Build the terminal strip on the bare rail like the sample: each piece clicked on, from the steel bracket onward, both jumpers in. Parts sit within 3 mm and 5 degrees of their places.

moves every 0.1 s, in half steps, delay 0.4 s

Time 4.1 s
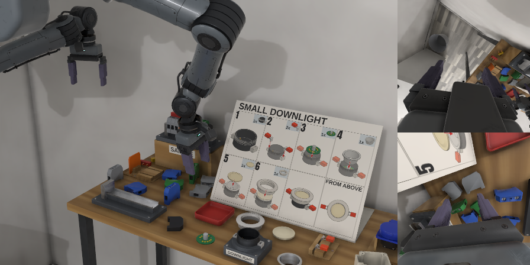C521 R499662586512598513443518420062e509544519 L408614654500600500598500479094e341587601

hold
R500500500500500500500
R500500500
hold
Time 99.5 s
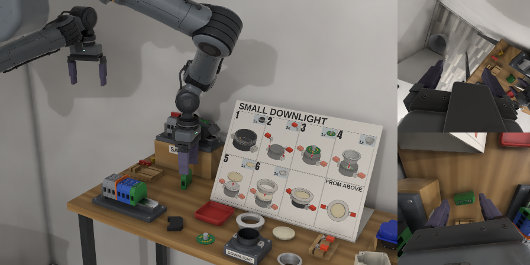C521 R492663593500600499467500406070e510550535 L408614654500600500598500479094e341587601

R502528499
R501520502502500499460
R500510500502500499460
R500504500500500500460
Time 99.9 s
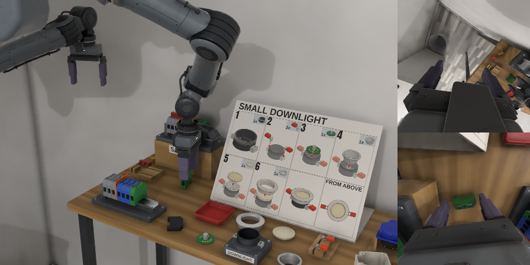C521 R491669593500600499467499406070e508554536 L408614654500600500598500479094e341587601

R500500500
hold
R500500500500500500460
R500500500500500500490
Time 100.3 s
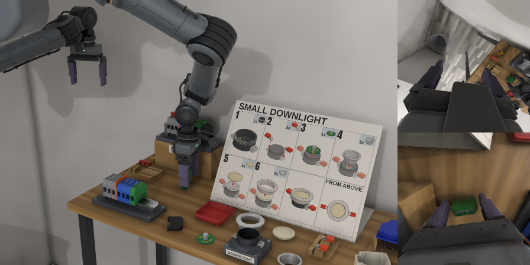C521 R492673593500600500467500406070e507557536 L408614654500600500598500479094e341587601

R500500500500500500490
R500498500500500500490
R497486497
R492472488500502500500
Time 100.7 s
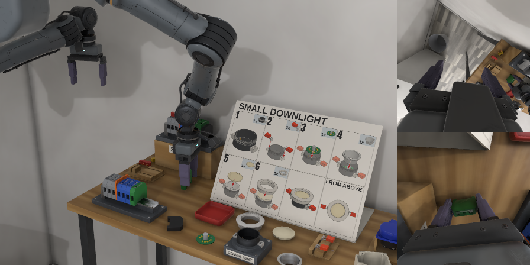C521 R492673593500600500467500406055e506557537 L408614654500600500598500479094e341587601

R477462461500506500500
R456460432500510500500
R444462413500514500500
R438466409501516502500
R437472407501514502500
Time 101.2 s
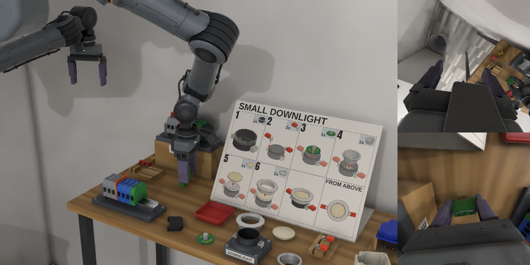C521 R490669591500600500466500406055e508554535 L408614654500600500598500479094e341587601

R437480407498514501500
R438490409498514501500
R446500419501514502500
R460512450
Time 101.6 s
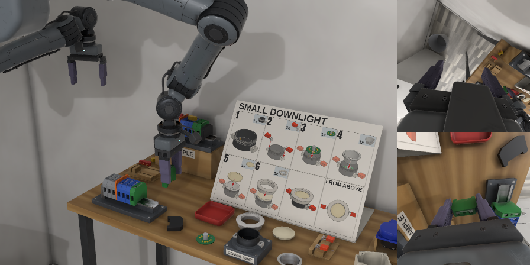C521 R478661572500600500456501410055e512542527 L408614654500600500598500479094e341587601

R478522484500502500500
R490516501
hold
R502500499
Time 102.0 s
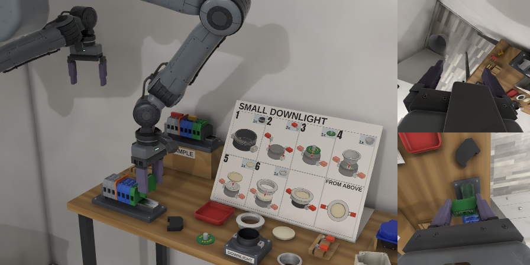C521 R465660553500600500447500415055e513535523 L408614654500600500598500479094e341587601

hold
hold
hold
hold
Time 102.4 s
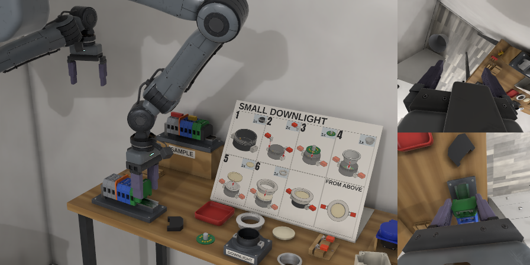C521 R463662553500600500446500416055e512539522 L408614654500600500598500479094e341587601

hold
R499506503
R497512503
R497514503
R500514500499500498500
R500514500
R500516500
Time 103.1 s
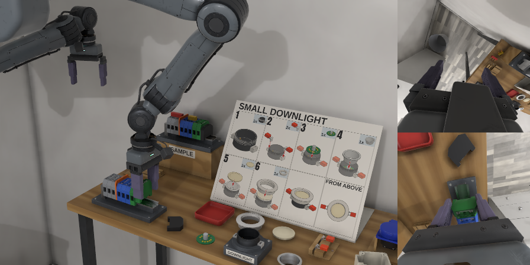C521 R463663553500600500447500416055e512540522 L408614654500600500598500479094e341587601

R502518499
R502524499
hold
hold
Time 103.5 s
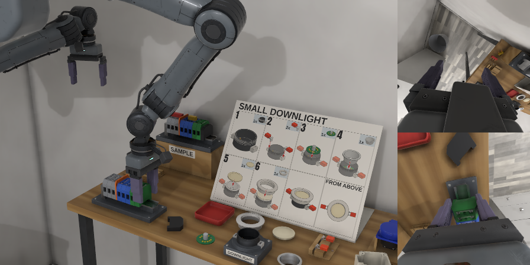C521 R462666553500600500447500416055e510543521 L408614654500600500598500479094e341587601

hold
R500510500
R500498500500500500500
R500496500
R500494500
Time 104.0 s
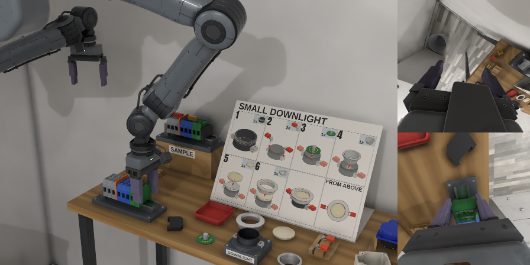C521 R462666553500600500447500415055e510543521 L408614654500600500598500479094e341587601

hold
hold
R500494500500500500515
hold
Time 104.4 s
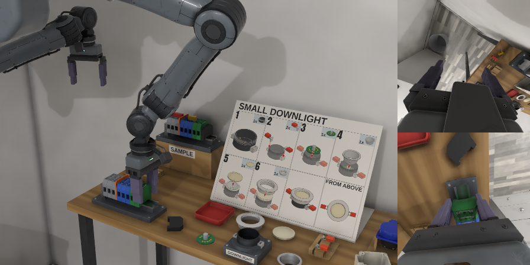C521 R462666553500600500447500416055e510543521 L408614654500600500598500479094e341587601

hold
hold
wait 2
R500492500
R502476499
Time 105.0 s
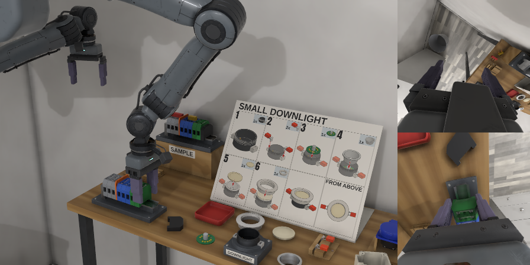C521 R462666553500600500447500415058e510543521 L408614654500600500598500479094e341587601

R513452489499490504500
R533428472500474513500
R555444456502458518500
R570494443506444523500
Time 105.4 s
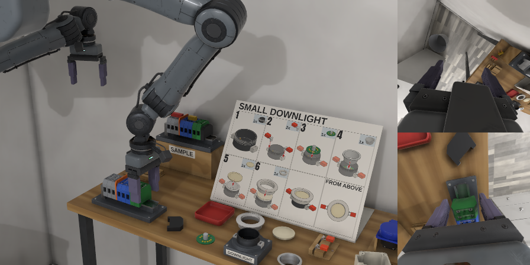C521 R462664553500600500447500415070e511541521 L408614654500600500598500479094e341587601

R566544444508444525500
R554578454507456521500
R536582469505470515500
R521560480504482507500
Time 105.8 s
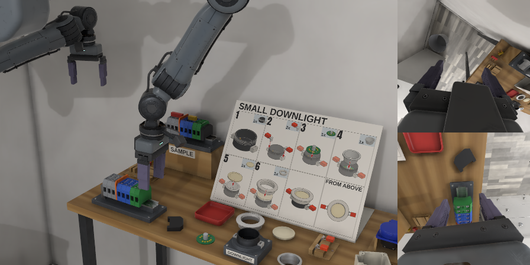C521 R469652548493600500463497407070e516521526 L408614654500600500598500479094e341587601

R511532490503490503500
R505512496
hold
hold
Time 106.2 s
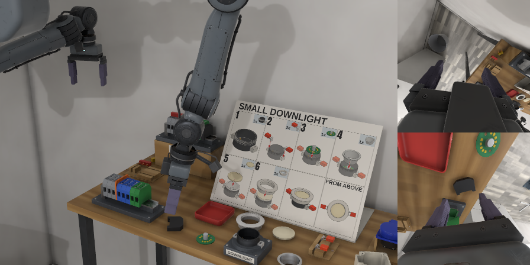C521 R481666538477597499497499400070e515526524 L408614654500600500598500479094e341587601

hold
hold
hold
hold
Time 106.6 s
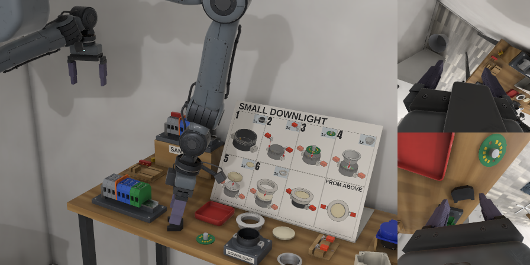C521 R483670536475597500502500400070e514530522 L408614654500600500598500479094e341587601

hold
R501518502
R501536502
R498534501
R499520498499500498460
R502510499499500498460
R502504499500500500460
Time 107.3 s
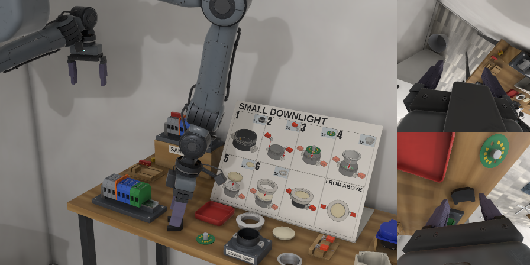C521 R483673537476597500502500400070e514531522 L408614654500600500598500479094e341587601

R500500500
hold
hold
hold
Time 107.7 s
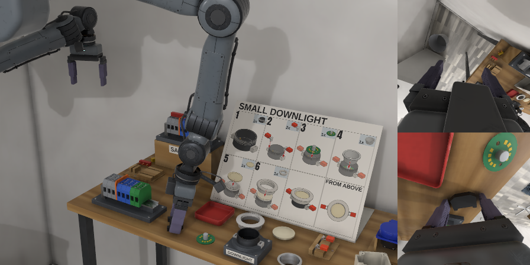C521 R483677537476597499501500400070e512536520 L408614654500600500598500479094e341587601

hold
R500500500500500500460
R500500500500500500490
R500498500500500500490
R499486503503498501490
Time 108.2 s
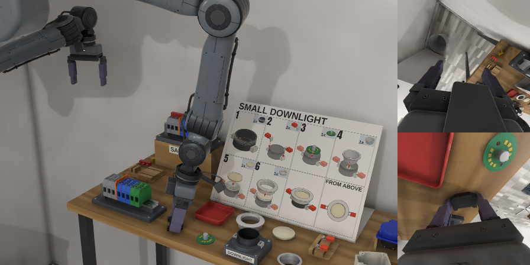C521 R483677537476597500501500400056e512536520 L408614654500600500598500479094e341587601

R497472505509492501500
R492464509525478506500
R484462516544464511500
R481460519552454510500
R482460521558450508500
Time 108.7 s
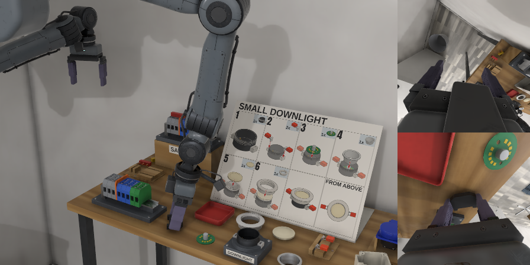C521 R483675537476597501503502400055e513535521 L408614654500600500598500479094e341587601

R482464523560450503500
R482470521561450499500
R480476517562450496500
R482480516563450492500
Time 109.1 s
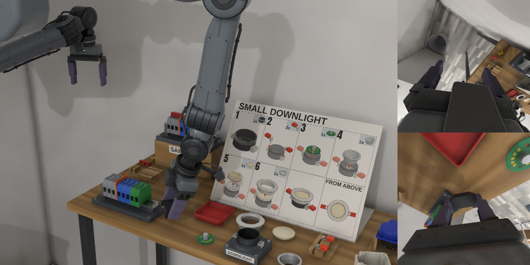C521 R479666540466591523530534411055e514528521 L408614654500600500598500479094e341587601

R482484516563452487500
R484486516563452485500
R484488514564452483500
R484492514565454480500
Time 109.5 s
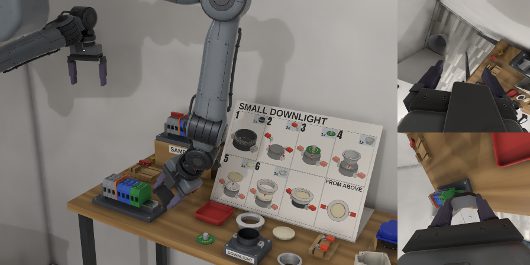C521 R475660545453575547559566453055e513530519 L408614654500600500598500479094e341587601

R483496512565456480500
R484500509565456480500
R484504509566456478500
R484508509566458478500
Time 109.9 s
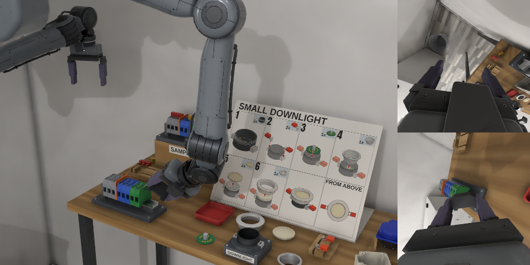C521 R472657548441555559574566513055e510538515 L408614654500600500598500479094e341587601

R484512508563460479500
R485514505555464482500
R485520507536478488500
R488524508515490495500
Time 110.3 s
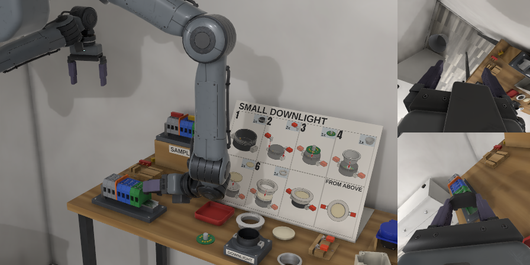C521 R468657550427535559569534564055e505550513 L408614654500600500598500479094e341587601

R493516504
hold
hold
R500500500
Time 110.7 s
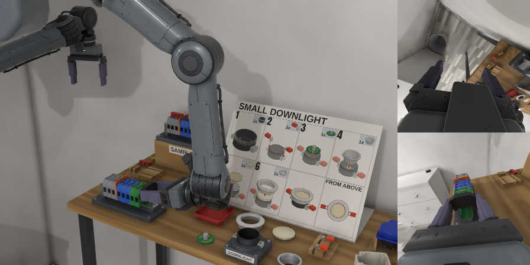C521 R465661552418524553554501584055e498562516 L408614654500600500598500479094e341587601

hold
hold
hold
hold
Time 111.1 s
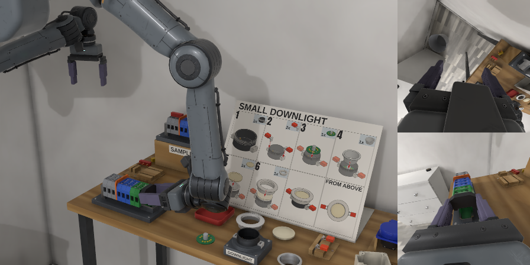C521 R464662552418524552554500584055e497564516 L408614654500600500598500479094e341587601

hold
R499504503
R497510503
R496512501
R498514501497500499500
R500516500
R500516500
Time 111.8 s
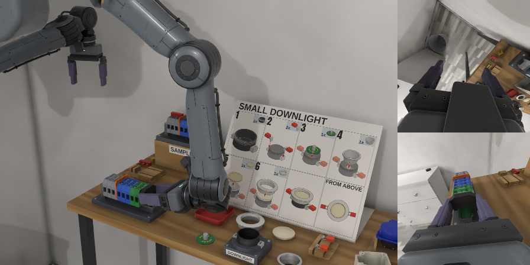C521 R464663552418524552554500584055e497564516 L408614654500600500598500479094e341587601

R501518497
R501522497
hold
R504520499496502495500
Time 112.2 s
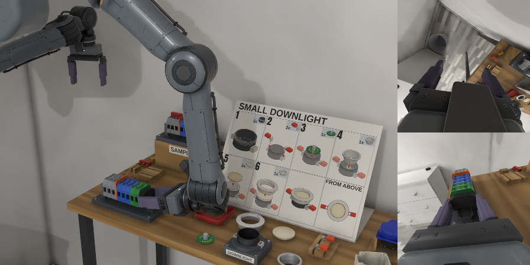C521 R463665553418524552553501585055e495567517 L408614654500600500598500479094e341587601

hold
hold
R502508499497502497500
R500498500500500500500
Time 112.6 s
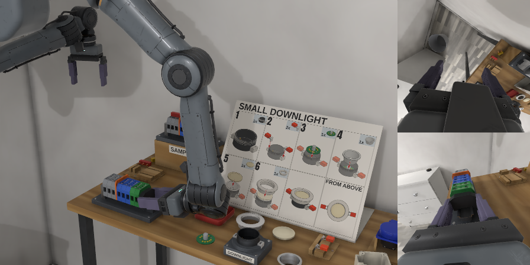C521 R463666553417522552553500585055e493569517 L408614654500600500598500479094e341587601

R500494500
hold
hold
hold
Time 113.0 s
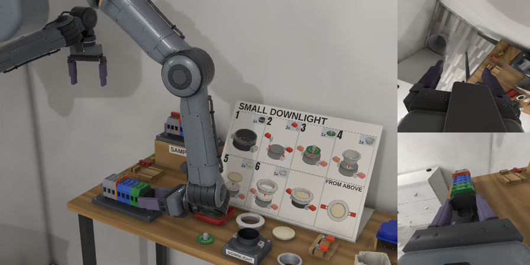C521 R463666553417522552553500585055e493569516 L408614654500600500598500479094e341587601

R500494500501500502515
hold
hold
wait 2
R502502499
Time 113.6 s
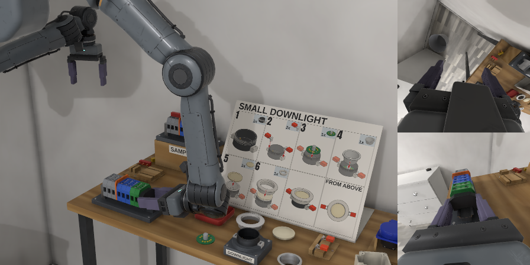C521 R463666553417522552553500585055e494569517 L408614654500600500598500479094e341587601

R500500500
R500486500
R501466504496502501500
R501444521483510506500
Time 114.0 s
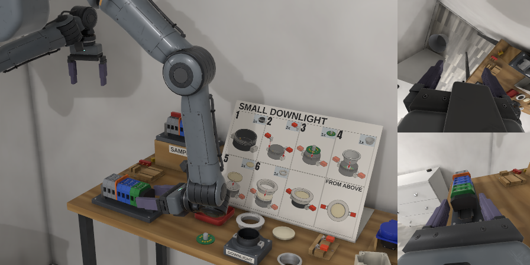C521 R463665553417522552553500585070e494568516 L408614654500600500598500479094e341587601

R497430541466522511497
R493436561449532517500
R489448575437540521500
R487456582430542519500
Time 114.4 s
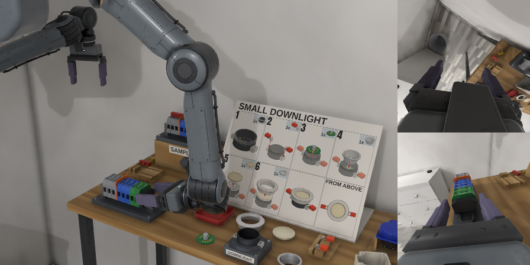C521 R463661553417522552554501584070e497564516 L408614654500600500598500479094e341587601

R487464582430540517500
R488472584429536513496
R486480585427532510494
R485488587427530503500
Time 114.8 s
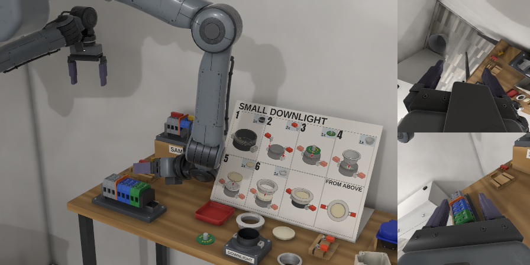C521 R462648566427533560569536563070e510543520 L408614654500600500598500479094e341587601

R485494589429528496500
R487502587436526485500
R488510584444522477497
R490520590454520465500
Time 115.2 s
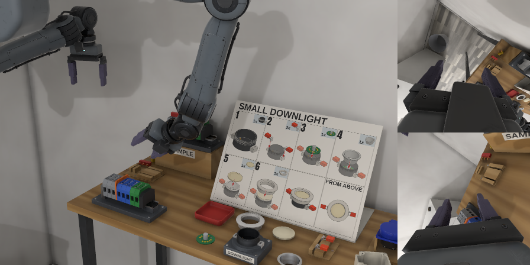C521 R459641585439559554575565512061e515527525 L408614654500600500598500479094e341587601

R493532599465518453500e460624613
R494540601477516444500
R496542596491512442500
R497536573499508452500
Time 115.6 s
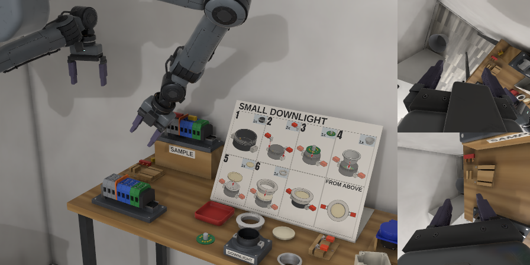C521 R456641604455584530578553467058e515535532 L408614654500600500598500479094e341587601

R496526546499504466500
R499516522498502482500
hold
hold
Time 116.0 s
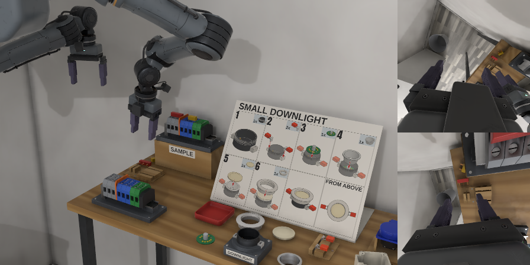C521 R455649626494598518585514450058e503559558 L408614655500600500598500479094e341587601

hold
hold
R499502498
R499504498
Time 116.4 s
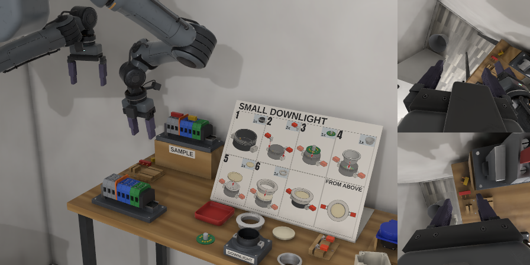C521 R454652633511598518585500448058e496565567 L408614654500600500598500479094e341587601

R499504498
hold
hold
hold
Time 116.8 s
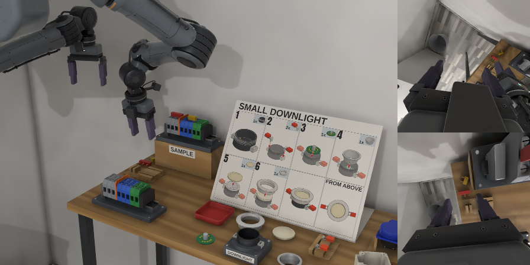C521 R454652633511598517585500448058e496565567 L408614654500600500598500479094e341587601

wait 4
R500498500
R501498502
R501498502
hold
hold
R498522501
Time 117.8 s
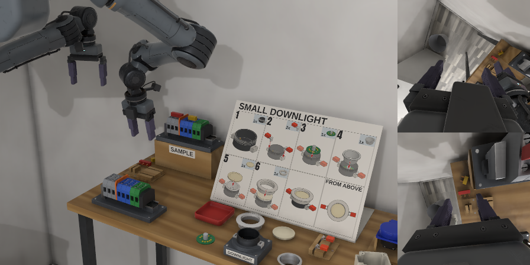C521 R454652633510598517585500448058e496565567 L408614654500600500598500479094e341587601

R498544501
R497554499502500499500
R500552500
R500550500
R500550500
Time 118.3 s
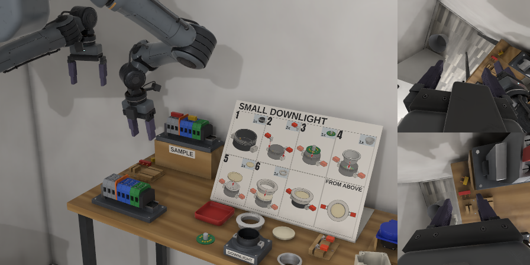C521 R454654633511598517585500448058e496566567 L408614654500600500598500479094e341587601

R500550500
R500548500
R500536500
R500522500500500500460
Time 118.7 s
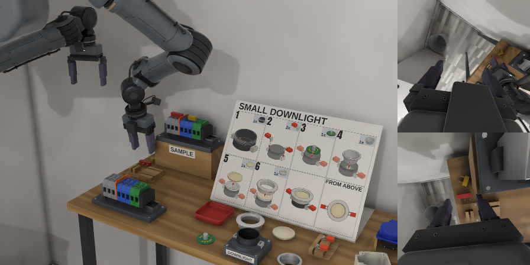C521 R454666633511598518585500448058e493569567 L408614654500600500598500479094e341587601

R500510500500500500460
R500502500500500500460
hold
R500500500500500500460
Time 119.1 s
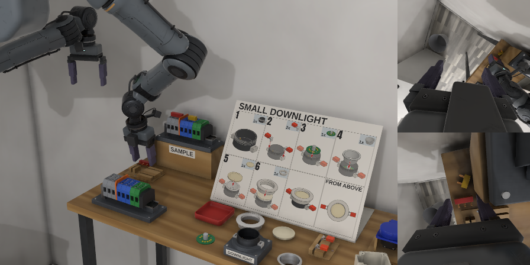C521 R454676633511598518585500448058e490572567 L408614654500600500598500479094e341587601

R500500500500500500490
R499496498500500500490
R496484495500500500490
R491468486
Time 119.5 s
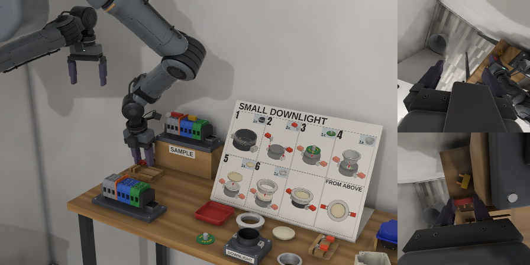C521 R454677633511598518585500448042e490573567 L408614654500600500598500479094e341587601

R474454460
R455452429
R442474408
R438502403
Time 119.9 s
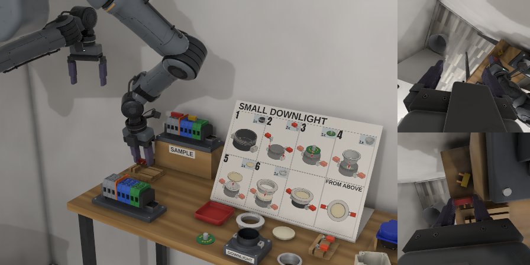C521 R453675632511598518585500448042e490572567 L408614654500600500598500479094e341587601

R444530413
R454546431
R474544460
R493532485
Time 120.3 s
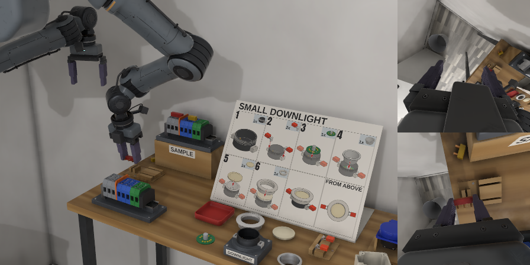C521 R443667616511598518585500448042e494571560 L408614654500600500598500479094e341587601

R500516500
hold
hold
hold
